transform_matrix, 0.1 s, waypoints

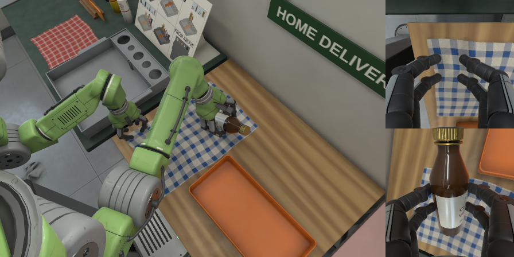R 496 -20 134, 29 -26 -92, -93 -31 -20, 46, tips 18 -31 146, 18 31 146, -18 31 146, -18 -31 146. L 250 175 68, 1 0 -100, 100 1 1, 27, tips 18 22 147, 18 -21 146, -18 -21 146, -18 21 146. Base. Camera 241 -309 840, 20 42 -89, 82 -57 -8
right matrix: 0.236 -0.927 0.290 0.496 -0.912 -0.314 -0.263 -0.020 0.335 -0.203 -0.920 0.134; gripper: 0.046; thumb: 0.018 -0.031 0.146; index: 0.018 0.031 0.146; middle: -0.018 0.031 0.146; ring: -0.018 -0.031 0.146
left matrix: -0.012 1.000 0.006 0.250 1.000 0.012 0.001 0.175 0.001 0.006 -1.000 0.068; gripper: 0.027; thumb: 0.018 0.022 0.147; index: 0.018 -0.021 0.146; middle: -0.018 -0.021 0.146; ring: -0.018 0.021 0.146
base: 0.000 0.000 0.000

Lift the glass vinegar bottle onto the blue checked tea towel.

right matrix: 0.169 -0.969 0.178 0.460 -0.971 -0.195 -0.136 0.015 0.166 -0.150 -0.975 0.122; gripper: 0.031; thumb: 0.018 -0.004 0.137; index: 0.018 -0.006 0.131; middle: -0.018 -0.007 0.131; ring: -0.018 0.007 0.131
left matrix: -0.008 1.000 0.008 0.249 1.000 0.008 0.002 0.176 0.002 0.008 -1.000 0.069; index: 0.018 -0.022 0.147; middle: -0.018 -0.022 0.147; ring: -0.018 0.022 0.147
base: -0.001 0.000 0.000
